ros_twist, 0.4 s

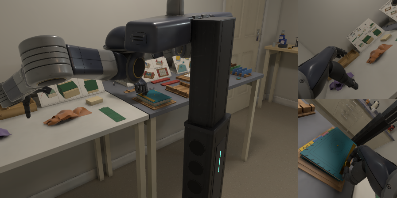R 461 -317 38, -5 1 -100, -98 18 6, 8, tips 17 30 106, 18 63 108, 7 44 72, -10 40 64, -21 39 58. L 472 362 223, 47 -28 -84, -72 43 -55, 96, tips 15 12 123, 21 -106 124, 4 -106 125, -13 -107 122, -28 -104 102. Base. Camera -441 761 583, 57 -73 -38, -79 -61 -2

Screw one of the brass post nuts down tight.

right_twist: {linear: {x: 0.003, y: 0.001, z: 0.001}, angular: {x: -0.02, y: -0.01, z: -1.35}}
right_gripper: {position: 0.000}
right_thumb: {thumb_x: 0.000, thumb_y: 0.004, thumb_z: -0.003}
right_index: {index_x: 0.001, index_y: -0.005, index_z: -0.002}
right_middle: {middle_x: 0.000, middle_y: 0.000, middle_z: -0.006}
right_ring: {ring_x: 0.000, ring_y: 0.000, ring_z: -0.004}
right_little: {little_x: 0.002, little_y: 0.000, little_z: -0.007}
left_twist: {linear: {x: -0.001, y: 0.000, z: 0.000}, angular: {x: 0.00, y: 0.00, z: 0.00}}
left_gripper: {position: 0.096}
left_thumb: {thumb_x: 0.000, thumb_y: 0.000, thumb_z: 0.000}
left_index: {index_x: 0.000, index_y: 0.000, index_z: 0.000}
left_middle: {middle_x: 0.000, middle_y: 0.000, middle_z: 0.000}
left_ring: {ring_x: 0.000, ring_y: 0.000, ring_z: 0.000}
left_little: {little_x: 0.000, little_y: 0.000, little_z: 0.000}
cmd_vel: {linear: {x: 0.000, y: 0.000}, angular: {z: 0.000}}
